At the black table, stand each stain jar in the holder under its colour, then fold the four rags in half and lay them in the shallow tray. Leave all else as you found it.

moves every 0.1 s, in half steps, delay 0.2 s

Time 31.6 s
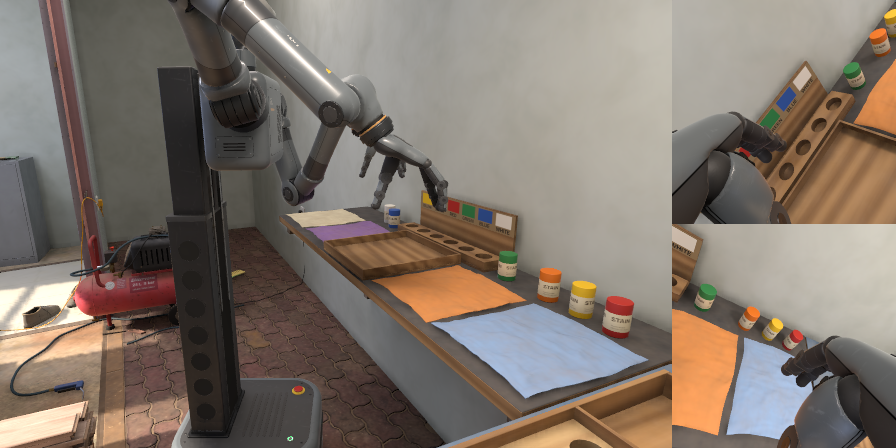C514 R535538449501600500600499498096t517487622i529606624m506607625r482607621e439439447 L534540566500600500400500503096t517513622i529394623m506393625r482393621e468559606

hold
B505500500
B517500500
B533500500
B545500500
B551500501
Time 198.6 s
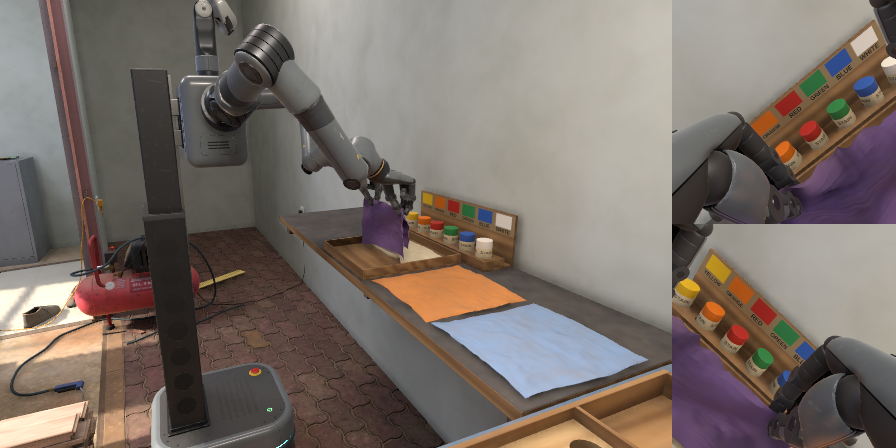C514 R546561536524597510583474549000t517540624i524553624m506550626r486543556e466470465 L529564577524597509409526469000t516463624i524447626m506449625r486457556e468479640

R474520490501500498500 L474522490
R483516493 L481518492
R489512496 L489510496501500498500
hold
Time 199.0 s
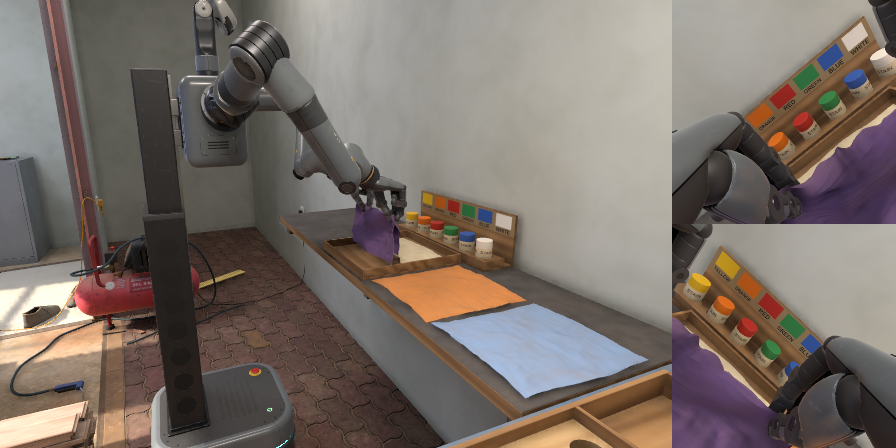C514 R540565534525596510583473549000t517540624i524553624m506550626r486543556e465469465 L523568575525596510409527469000t516463624i524447626m506449625r486457556e468482639

L498502499
hold
hold
R500500500
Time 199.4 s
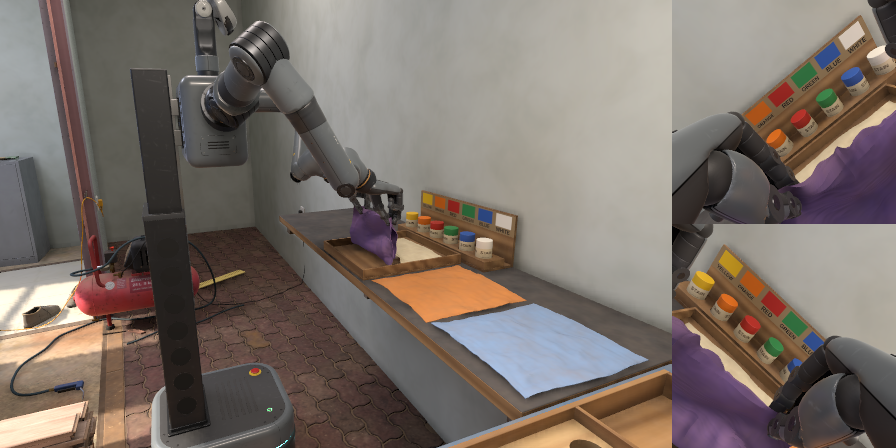C514 R538567533525596510583473549000t517540624i524553624m506550626r486543556e465469465 L521569574526596510409528469000t516463624i524447626m506449625r486457556e468483638

hold
hold
R504490502 L504490502e500486500
R508480502 L509478505499500502500
R513470505 L514468508
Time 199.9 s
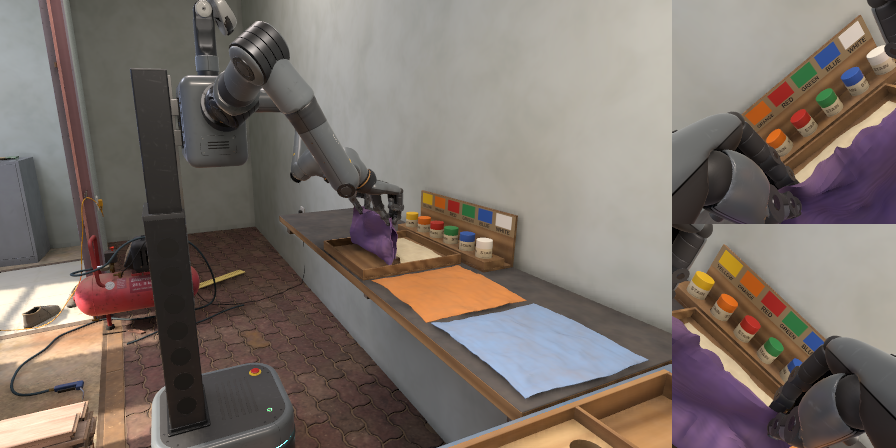C514 R538567533525596510583473549000t517540624i524553624m506550626r486543556e465469465 L521569574526596510409528469000t516463624i524447626m506449625r486457556e468484638

R520464509 L519462508499500502500
R526462510 L524462511
R530464512499500502500 L529464514499500502500
R534470514 L534468514e496478511
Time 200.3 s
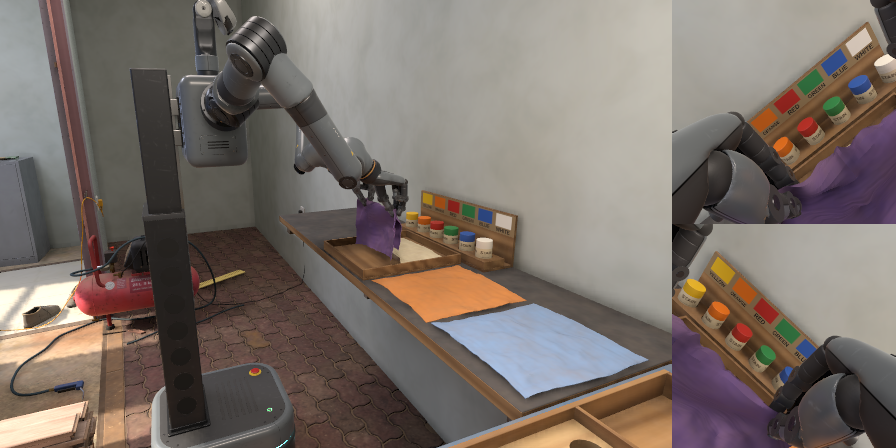C514 R542560535525596510583473549000t517540624i524553624m506550626r486543556e464467465 L525562576524597510409526469000t516463624i524447626m506449625r486457556e468479640

R535474515 L535472515e497482505
R538478514 L539478517e498488504
R539482517 L539482517
R541488518 L541488518
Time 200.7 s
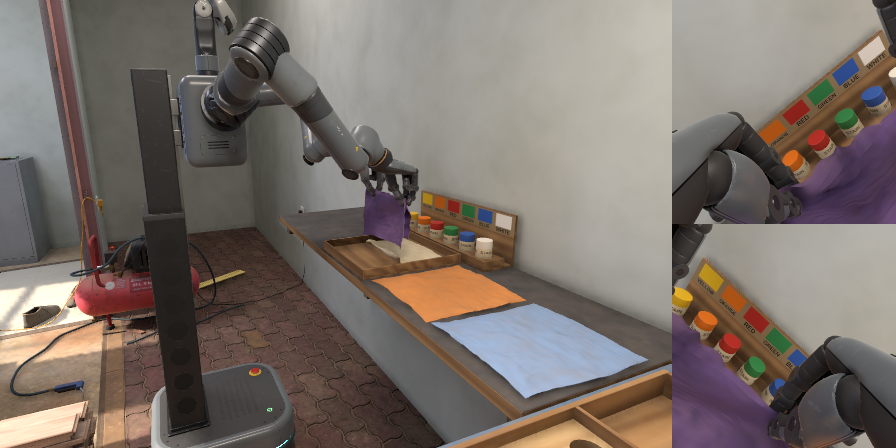C514 R549553538524597510584475549000t517540624i524553624m506550626r486543556e465467465 L532556579523597509409525468000t516463624i524447626m506449625r486457556e467475643

R542494519 L542496519
R545498518 L545500518
R545502518e536514517 L543500517
R542502519e533516516 L542502519
